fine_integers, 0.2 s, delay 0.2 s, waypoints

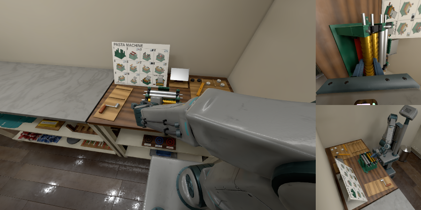R 372 196 104, 76 -17 -63, 64 0 77, 27. Base. Camera 1 161 538, 65 9 -75, 14 -99 0
37157,19569,10394,17134,15923,6305,2724,0,0,0

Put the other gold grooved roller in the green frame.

37157,19569,10194,17170,16009,6189,3524,42,1,2
